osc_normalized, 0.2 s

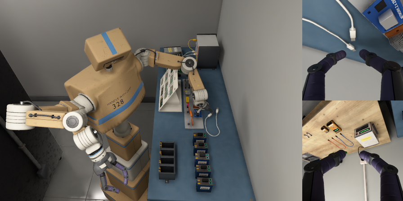R 433 -419 448, 56 -5 -83, 9 100 0, 25, tips 0 -21 146, 0 21 146. L 445 456 93, 14 56 -81, -97 25 0, 24, tips 0 21 146, 0 -20 146. Base. Camera 776 -628 1248, -45 57 -69, 82 57 -6

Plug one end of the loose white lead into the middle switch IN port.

[-0.004, 0.010, 0.005, 0.000, 0.000, 0.000, 0.60, 0.000, 0.000, 0.000, 0.000, 0.000, 0.000, 0.011, 0.046, -0.105, 0.000, 0.000, 0.000, 0.62, 0.000, 0.000, 0.000, 0.000, 0.000, 0.000, 0.000, 0.000, 0.000]
